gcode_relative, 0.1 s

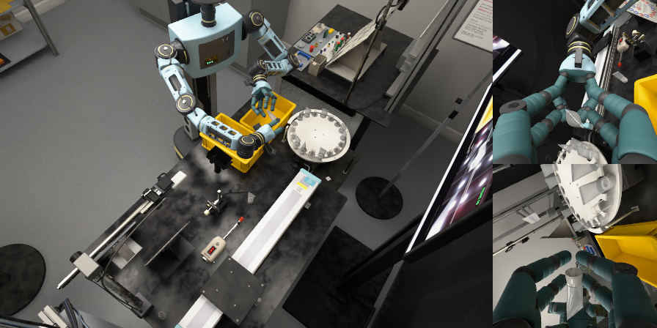R 592 -21 1033, -22 93 -31, -40 -37 -84, 4, tips 18 -12 129, 19 9 128, -19 16 130, -19 -17 131. L 519 -36 1073, 86 -49 -12, -37 -44 -82, 33, tips 19 24 131, 19 -25 131, -19 -25 131, -19 25 131. Base. Camera 1170 -691 2110, -40 35 -85, 60 80 5

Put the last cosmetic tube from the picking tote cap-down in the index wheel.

T1 G91 G1 X0.0 Y0.0 Z0.0 A0.0 B0.0 C0.0 S3.9
T2 G91 G1 X4.2 Y1.1 Z-1.6 A-1.8 B-0.4 C1.1 S32.9
